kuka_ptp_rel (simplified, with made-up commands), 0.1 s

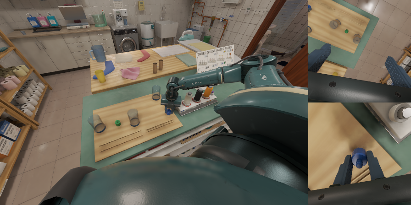R joints 81 71 -109 106 -101 64 81, 393 -364 46, 1 1 -100, -68 -74 -1, 29. L joints 149 3 -119 57 151 -107 47, 416 28 569, 0 0 -100, 0 100 0, 110. Torso joints 495. Base. Head -34 46. Camera 96 -46 564, 57 -39 -72, -57 -82 0

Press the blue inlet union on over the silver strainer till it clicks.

R: PTP_REL {A1 1.64, A2 1.47, A3 1.31, A4 0.79, A5 1.08, A6 2.99, A7 0.59}
R: GRIP(18.5)
